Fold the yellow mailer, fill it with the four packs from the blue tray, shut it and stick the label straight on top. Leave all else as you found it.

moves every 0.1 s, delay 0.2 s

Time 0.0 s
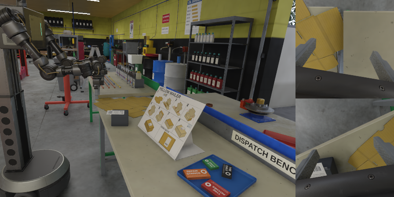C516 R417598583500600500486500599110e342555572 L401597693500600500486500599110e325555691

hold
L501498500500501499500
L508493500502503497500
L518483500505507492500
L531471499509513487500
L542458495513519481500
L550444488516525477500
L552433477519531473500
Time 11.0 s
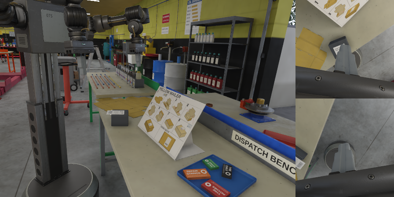C516 R444536447512599494452500412000e381460427 L495536541512599494453500412000e492458604

B508501504
B501501504
B499501510
B500501520
R502500503 L502501503 B500501530
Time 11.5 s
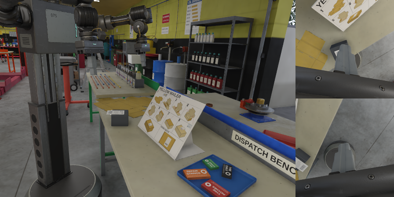C516 R450535447512599494455500411000e389460425 L498535543513599494455501410000e495458606

B500501539
B500501546
R501499501 B500501552
L498499501500499500500 B500501560
R499499501 B500501566
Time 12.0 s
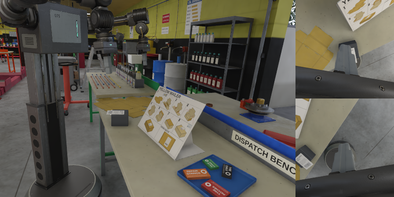C516 R467535463513599496469500405000e409460432 L500536565513599496469501405000e487458626

L499499501 B500501572
B500501576
L500500502 B500501579
B500501583
B499501584
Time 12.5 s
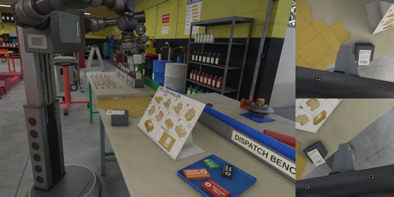C516 R490535496513599500495500400000e442460452 L495535604514599500496501400000e467458660

R498499500 B499501587
B499501587
B500501586
B500501584
B500501582
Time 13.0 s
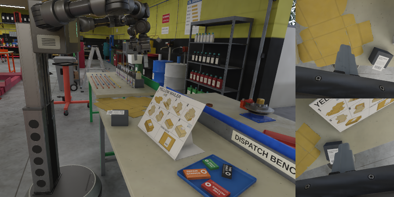C516 R504535542513599504525500403000e473460484 L476535645513599504526500404000e433458690

B499501577
B499501574
B499501569
B499501564
L501500500 B499501556
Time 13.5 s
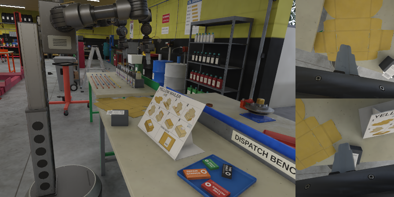C516 R505535584511599507551500414000e491460521 L450535676512599508552500415000e395458707

R501500499 B499501550
R501500498 B500501543
B500501534
L501499498 B499501526
B499501516
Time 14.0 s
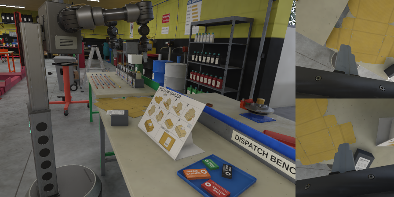C516 R499535610510599509565500424000e496460545 L429535692510599509566500425000e370458712

R501500497 B499501509
L501500498
L501500499
hold
hold
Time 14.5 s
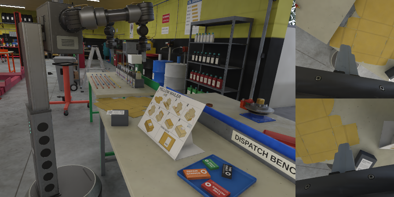C516 R498535614510599509567500426000e497460549 L425535693510599510568500427000e366458712

hold
B500500500
R500503500e500503500 L500503500e500503500
R500508499e500508500 L500508499e500508500
R500514499e500514500 L500514499e500514500
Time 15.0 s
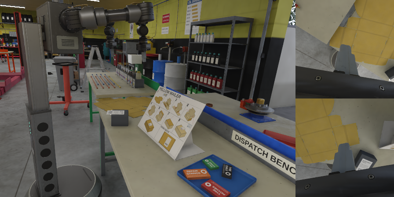C516 R498535614510599509567500426000e497460549 L425535693510599510568500427000e366458712

R500518500e500519500 L500518500e500519500
R500523501e500523500 L500523500e500523500
R500527501e500526500 L500528500e500526500
R500531500e500529500 L500531500e501529500
R500529499e501528500 L500529500e500528500
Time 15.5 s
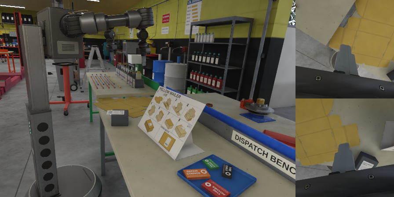C516 R498545614510599509567500426000e497470549 L425545693510599510568500427000e366468712

R500526499e500526500 L500525500e500526500
R500525500e500525500 L500525500e500525500
R500525500e500525500 L499525500e500525500
R500524500e500524500 L499524500e500524500
R500523500e500523500 L500523500e500524500
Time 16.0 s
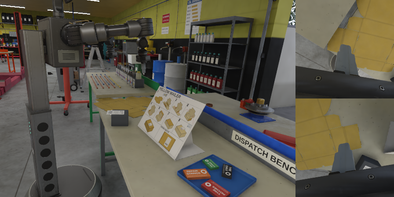C516 R498559614510599509567500426000e497483549 L425558693510599510568501427000e366481712

R500522500e500523500 L500522500e500523500
R500523500e500523500 L500523500e500523500
R500522500e500523500 L500522500e500522500
R499522500e500522500 L500522500e500522500
R499522500e500522500 L500522499e500522500
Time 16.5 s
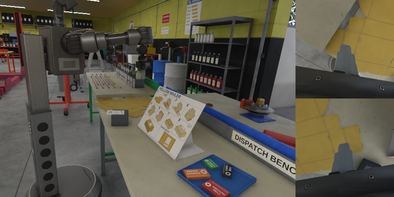C516 R498570614510599509567500426000e497494549 L425570693510599510568501427000e366492712

R500523500e500523500 L500523499e500523500
R500523500e500524500 L499523500e500524500
R500522500e500523500 L500522500e500523500
R500521500e500522500 L500521500e500522500
R500521500e500522500 L500522500e500522500
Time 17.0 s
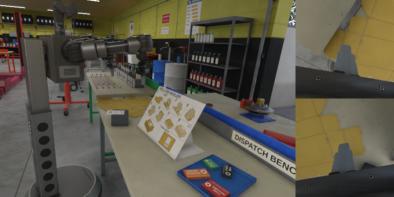C516 R498581614510599509567500426000e497505549 L425581693510599510568501427000e366503712

R500522500e500522500 L500523500e500523500
R500523499e500522500 L500522500e500522500
R500522500e500521500 L500521500e500521500
R500519500e500520500 L500518500e499519500
R499515500e499518500 L499516500e499518499
